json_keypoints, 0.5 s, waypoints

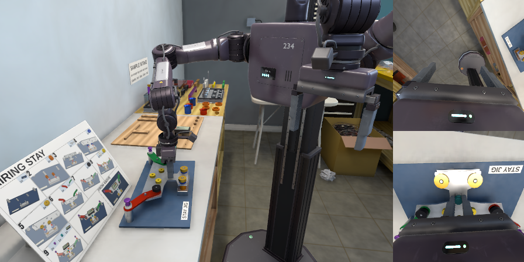R 462 -202 933, 0 0 -100, 65 76 0, 16. L 460 303 1248, 0 0 -100, 0 -100 0, 110. Base. Camera 934 471 1441, -62 -69 -39, -74 67 -2
{"right": {"points": [462.4, -202.5, 1052.6, 450.6, -216.1, 932.6, 474.0, -188.6, 932.6]}, "left": {"points": [460.4, 303.5, 1368.2, 460.1, 238.4, 1248.3, 460.2, 368.4, 1248.2]}, "base": [0.0, 0.0, 0.000]}

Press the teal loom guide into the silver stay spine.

{"right": {"points": [461.8, -202.2, 1041.3, 455.1, -209.7, 921.3, 468.2, -194.3, 921.3]}, "left": {"points": [459.8, 303.7, 1368.5, 459.5, 238.7, 1248.5, 459.5, 368.7, 1248.4]}, "base": [0.1, 0.1, 0.000]}
